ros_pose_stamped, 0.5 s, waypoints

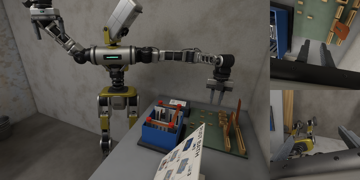R 313 -255 564, 0 0 -100, 0 -100 0, 110. L 373 565 240, -1 -1 -100, 40 91 -1, 26. Base. Camera 1059 177 601, -92 -4 -39, -3 100 -2
right_pose: {position: {x: 0.3135, y: -0.2549, z: 0.5642}, orientation: {x: -1.000, y: 0.001, z: -0.001, w: 0.000}}
right_gripper: {position: 0.1100}
left_pose: {position: {x: 0.3729, y: 0.5647, z: 0.2405}, orientation: {x: -0.206, y: -0.978, z: 0.007, w: 0.002}}
left_gripper: {position: 0.0264}
base: {forward: 0.0000, left: 0.0000, turn_left: 0.000}

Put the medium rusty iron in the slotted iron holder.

right_pose: {position: {x: 0.3135, y: -0.2549, z: 0.5642}, orientation: {x: -1.000, y: 0.001, z: 0.000, w: 0.000}}
left_pose: {position: {x: 0.3848, y: 0.6587, z: 0.2262}, orientation: {x: -0.206, y: -0.978, z: -0.001, w: 0.000}}
